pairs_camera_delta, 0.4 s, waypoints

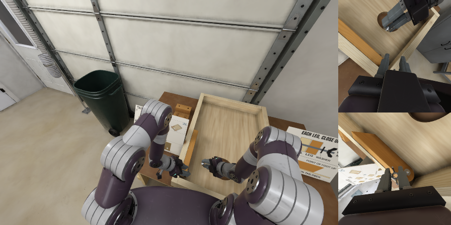R 221 309 770, -41 15 90, 24 97 -6, 22. L 97 328 710, 72 48 50, 18 56 -81, 31. Base. Camera 926, 0 -69 -72

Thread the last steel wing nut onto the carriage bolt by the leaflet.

R: position x=+2 y=-1 z=+4 rotation rx=-0.3 ry=-0.1 rz=+0.0 grip=-13 | L: position x=+2 y=-2 z=+3 rotation rx=-0.2 ry=+0.0 rz=+0.1 | base forward=-10 left=+4 turn_left=-0.9
